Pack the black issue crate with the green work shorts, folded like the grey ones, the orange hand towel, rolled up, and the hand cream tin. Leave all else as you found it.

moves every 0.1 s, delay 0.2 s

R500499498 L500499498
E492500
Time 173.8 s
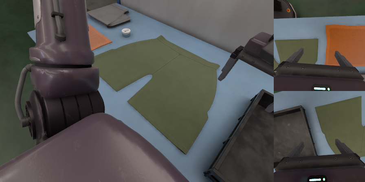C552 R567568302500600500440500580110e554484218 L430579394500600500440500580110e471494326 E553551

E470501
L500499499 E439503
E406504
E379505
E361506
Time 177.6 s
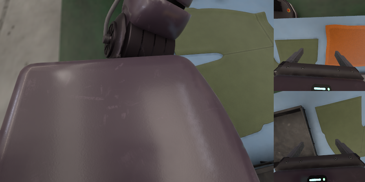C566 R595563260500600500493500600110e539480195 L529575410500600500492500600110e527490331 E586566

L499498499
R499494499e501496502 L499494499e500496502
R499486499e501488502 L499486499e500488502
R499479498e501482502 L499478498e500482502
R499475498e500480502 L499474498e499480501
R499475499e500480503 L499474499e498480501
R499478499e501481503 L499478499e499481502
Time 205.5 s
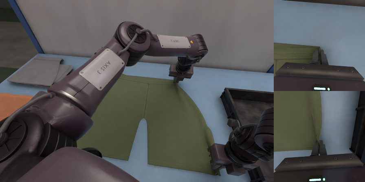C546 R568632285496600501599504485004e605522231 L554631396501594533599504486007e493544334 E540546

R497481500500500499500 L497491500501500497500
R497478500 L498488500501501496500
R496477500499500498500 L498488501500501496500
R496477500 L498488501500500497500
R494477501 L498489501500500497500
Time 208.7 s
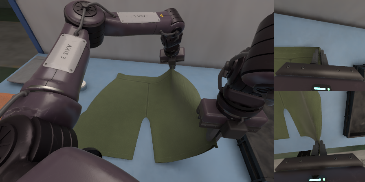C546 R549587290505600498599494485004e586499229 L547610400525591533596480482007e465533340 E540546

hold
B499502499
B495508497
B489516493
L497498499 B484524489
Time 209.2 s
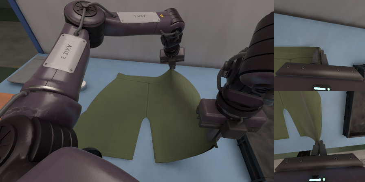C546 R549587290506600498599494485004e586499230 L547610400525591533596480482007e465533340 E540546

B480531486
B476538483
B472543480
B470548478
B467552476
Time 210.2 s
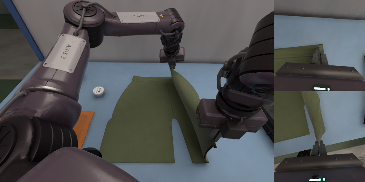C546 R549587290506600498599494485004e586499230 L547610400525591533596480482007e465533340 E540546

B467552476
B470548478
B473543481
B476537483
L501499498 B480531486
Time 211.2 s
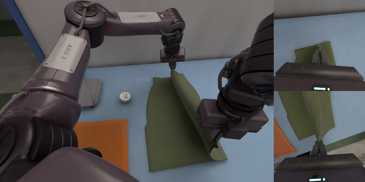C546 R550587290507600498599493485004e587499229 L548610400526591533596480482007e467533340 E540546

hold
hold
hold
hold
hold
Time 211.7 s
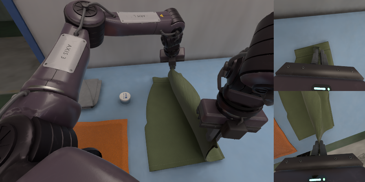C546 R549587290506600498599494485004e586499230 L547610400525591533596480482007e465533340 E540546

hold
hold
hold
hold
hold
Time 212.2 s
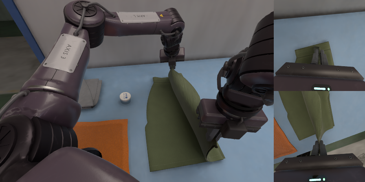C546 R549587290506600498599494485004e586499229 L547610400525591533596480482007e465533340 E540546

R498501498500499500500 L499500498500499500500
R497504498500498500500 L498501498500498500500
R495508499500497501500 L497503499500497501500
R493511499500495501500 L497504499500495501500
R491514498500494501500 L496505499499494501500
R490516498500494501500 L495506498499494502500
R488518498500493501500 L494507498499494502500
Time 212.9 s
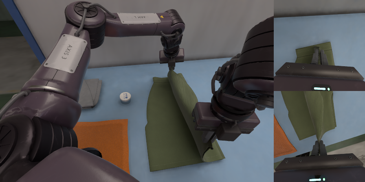C546 R547591290506600498599494491004e586500232 L546612400523591534597480487007e466534340 E540546

R488519499500493501500 L494508499499493501500
R487519499500493501500 L493508499499493501500
R487519499500493501500 L492508499500493502500
R486519498500493501500 L492508499500493502500
R486520498500494501500 L492508498499493501500
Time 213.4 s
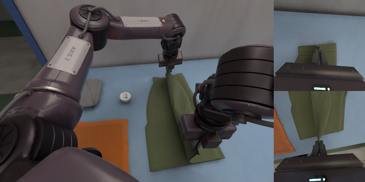C546 R541601290504600499600496504004e585504238 L543616400516593534599483500007e468536340 E540546

R485521499500496501500 L492508498499495502500
R485521499499498501500 L492509499499496503500
R484522498499499501500e490511516 L492509499499498503500
R484523499 L491509498499499503500
R483523498499500501500 L489510498499499503500
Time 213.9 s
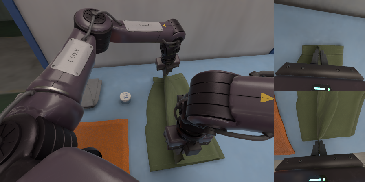C546 R533613290503600498599498513004e582510247 L538622400509594534599487511007e469538340 E540546

R482523498 L489510498498499503500
R484521499499500501500 L491509498498500503500
R487518499 L493507498499500503500
R490514498 L494505498
R493509498 L496504498500500501500
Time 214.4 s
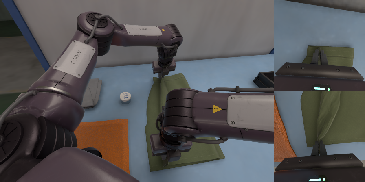C546 R523626290501600495599499513004e575517255 L533627399503595531599493512007e470540341 E540546

R496504499500500501500
hold
L500499499
hold
R500500498500500500505 L499499499500500500503
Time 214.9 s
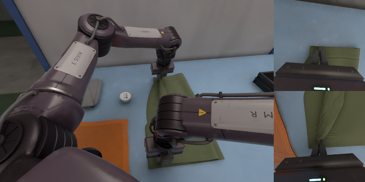C546 R520630290500600495599500513004e573521258 L531629399501595530599495512007e470541341 E540546

R498500498 L497499498
R497500498500500500513 L496499498500499501511
R496500498 L495499498
R495500498500500501514 L495499498500500501516
R495500498 L495499498500500501500
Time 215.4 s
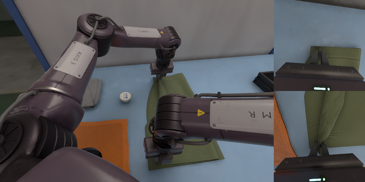C546 R519630289500600495599500513017e573521258 L530629399500595530599496513016e470541341 E540546

R495499498500500501508 L495498498500500501509
R495499498 L494498498500500501500
R495500498500500500509 L494499498500500501509
R495500498 L495499498500500501500
R495499498500500501508 L495499498500499501508
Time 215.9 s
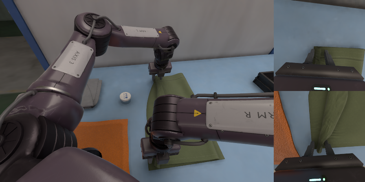C546 R516630289499600495599502513041e572521259 L527629399499596530599497513041e468540341 E540546

R495499498 L495499498500499502500
R496500498500500500509 L495499498500500502509
R496500498 L495498498
R496499498501500501500 L495499498
R497499498
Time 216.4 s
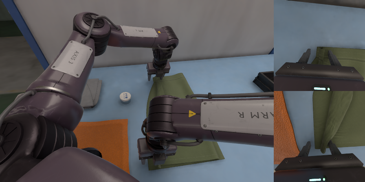C546 R514630289499600494599502513060e570522260 L524630399496596529599500513061e467540341 E540546

hold
hold
hold
R499500499500500500496 L499499498500500500496
R499500499500500500492 L498498498500500501491
R498499499500500501500 L498498499
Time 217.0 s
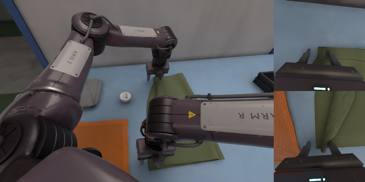C546 R513630288498600495599503513060e571522260 L523630398496596529599500514061e466540341 E540546

R497499499500500501487 L498499498500500501488
R496499499500500501500 L497499498
R496500499500499501496 L497499498500500501496
R496500499500499502500 L497499498
R497499499500500502496 L497499497500499501496
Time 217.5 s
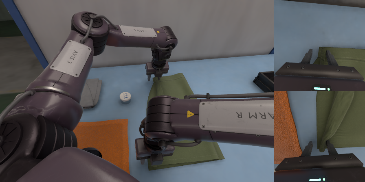C546 R511630289496600495599504513047e570523260 L522629398495596529599501513048e466540341 E540546

R497499499 L496498497
R496500499500500501496 L497498497500500501495
R496500500500500502500 L496499496
R497499500 L496499496
R497499502 L496499494500500501500
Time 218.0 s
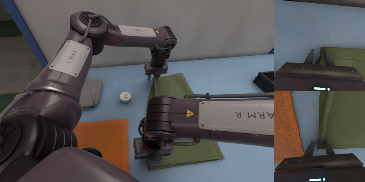C546 R510630289494600494599507514035e570523261 L521629398493596529599503514035e465539341 E540546

R496500505501500501500 L496499492500500502500e502497499
R497500508 L495499490
R498499510500500501500 L495499488500500501500
R498499510500500501500 L495499488
R499500510501500501500 L497499488500499501500
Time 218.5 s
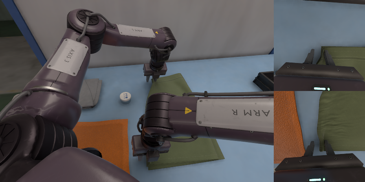C546 R508630292492600495599509514035e570524261 L519629395491595529599505514035e464538341 E540546

R500500510 L499499487
R501499510501500500500 L499499487499500500500
R501499511 L498499487
R501500512501500500500 L498499486
R501500512502500500500 L499499485
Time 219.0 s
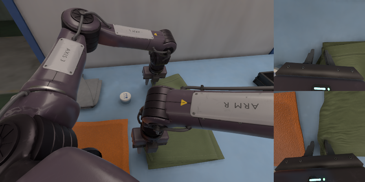C546 R507630298491599496599510514035e568525262 L517629388490595528599506515035e461538341 E540546

R501499513 L499499485499500500500
R502499513 L499500485
R502499512501500501500 L499500486
R502499508e501507503 L500499488
R502500505e502509503 L500499491
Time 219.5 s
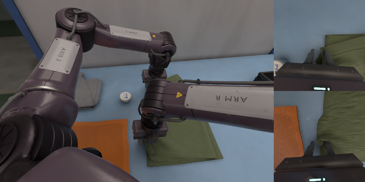C546 R508630306491600497599510514035e565526264 L516630381490596527599506515035e458537341 E540546

R501500502e500506502 L500499495
L500499498
hold
hold
R500500498 L501499500
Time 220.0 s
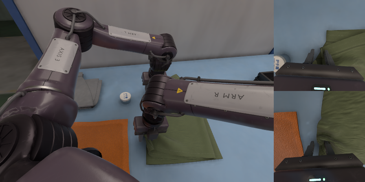C546 R508630309490599498598510514035e566528264 L516630378490596527599506515035e457537341 E540546

R501500496 L501499503
R501499493 L501499505
R501499490 L502499507
R501500490 L502500508
R501500490500501499500 L502500509
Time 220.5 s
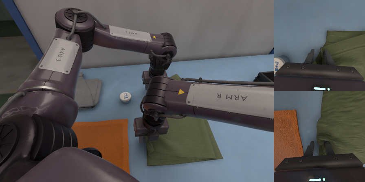C546 R509630307490599498598510514035e567528264 L517630380490596527599506515035e458537341 E540546

R501500490 L502499508
R501499490 L503498508
R502499490 L503499508
R502500490 L503499508500501500500
R502500491 L503499508
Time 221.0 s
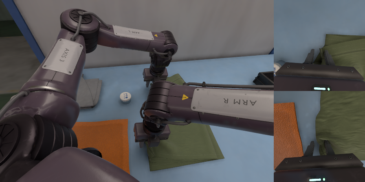C546 R509630302491600498599509513035e569527263 L518630385490596527599506515035e460538341 E540546

R501500490499500500500 L503499508
R501499490 L504499507
R501499490 L504499507
R502500491 L504499508501500500500
R502500491 L504499508
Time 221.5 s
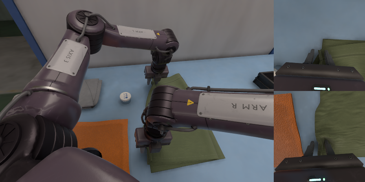C546 R510631297491600497599509513035e572527262 L520630390490596526599506514035e464539341 E540546

R502499491499500500500 L504499507
R502499490 L504499507
R502500490 L505499507
R502500491 L505499507501500501500
R502500491499500500500 L505499507
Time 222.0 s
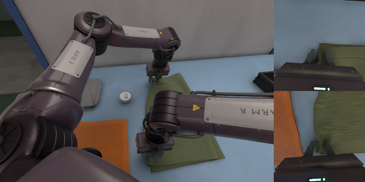C546 R511631293491600496599509513035e574527261 L522630395490596527599506514035e468540341 E540546

R502500491 L505499506
R502500493 L504499505
R501499495 L502499503
L501499501
R500500498
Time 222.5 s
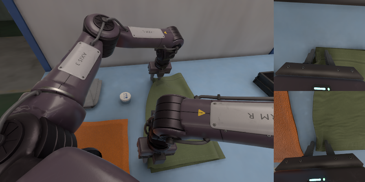C546 R512631289491599496599510513035e576527260 L525630399490596527599507514035e473541340 E540546

L500499498
hold
R500499498
R500497498 L500497499e505499499
R500494499 L500495499e504496498
R500490499 L500493498
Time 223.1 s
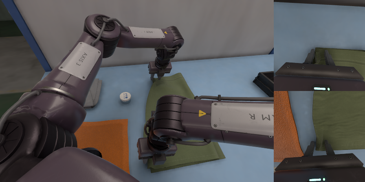C546 R512630289491599495599510513035e576527260 L525630400490596528599507514035e474541340 E540546

R500486499 L499491498
R500484499 L500488498
R500483498 L500487498
R500483499 L500487498
R501484499500501500500 L499486498
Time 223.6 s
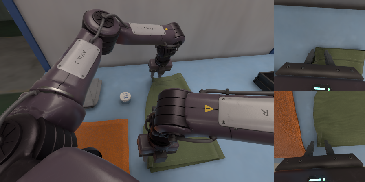C546 R512624289491599495599510513035e577524258 L525625399490596528599507514035e474538340 E540546

R503484499500505500500 L500486498
R506484498500510499500 L500487499
R511484497500514499500 L500487498500499500500
R518484497500515498500 L500488498500498499503
R526483497499516498500 L500489497499496499500
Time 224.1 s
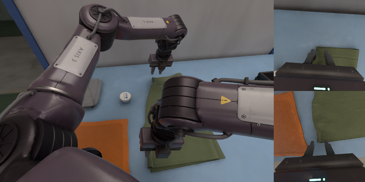C546 R514615289491600496600509502035e579520255 L525619400490596527599507514035e473535339 E540546

R531483496499516499503 L500489496498495499500
R536483496500516499500 L501489495498494498500
R540483496500515498505e522491474 L501490493499494498500
R543483495500515498500e521491472 L501490493499494499500
R545484494500516498506e520493470 L501489492498495499504e507495497
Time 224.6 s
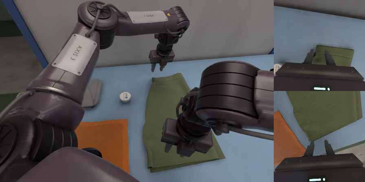C546 R530606288493600498596506472035e590517245 L525613398490597524597504523038e473533339 E540546

R547485494499516498500e514487467 L502490490498495498500e506492497
R547484495499515499500e511487468 L502490489498494498500e505493497
R546485495500515499500e508488470 L502490489498494499500e505495497
R546487495500516498504e504488473 L503490488499494499503e505494497
R543488496500516498500e504493478 L504491487499495499500e504492496
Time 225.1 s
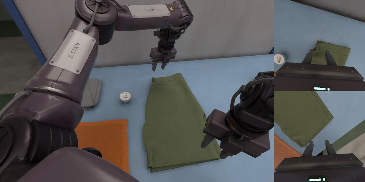C546 R556597286495600499583504445041e600511228 L526608394491598520594502533042e473529338 E540546

R540489496500515498500e504497483 L503491486498495498500e504491495
R537491496500515498500e499494486 L504490485498494498500e504490495
R533492496500516498503e497493489 L504491484498494499504e504490495
R526494497500516498500e499497494 L504491483498494499500e504492496
R520496498500516498500 L504491483498495498500e502492496
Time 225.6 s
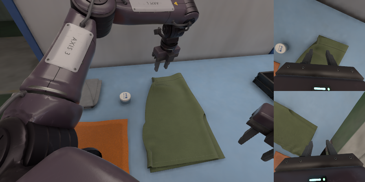C546 R578592284498600500563501423048e602506214 L529603387492598516590501543049e473524335 E540546

R515498499500516499500 L504492482498495498500e502491495
R510499500500516499503 L504492481498494499503e503491494
R507500500500516500500 L506492480498494499500e503493495
R507499500500517500500e499499504 L506492479498494498500e502493496
R507499501500517500500e497498505 L506493478499495498500e501494496
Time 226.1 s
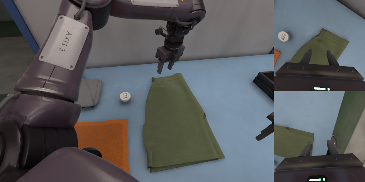C546 R588590284500600500536500407051e603506211 L531599378493599512585500553052e473518333 E540546

R506499502500517500504 L506493478499495499503e502494496
R505500503500517500500 L506493477498494498500e503494496
R506500504500517500500 L507493476498494498500e502493495
R505499505500517499500e497499508 L506494476498495499500e502495496
R505499505500516499503e494495508 L507494475498495499504e503495496
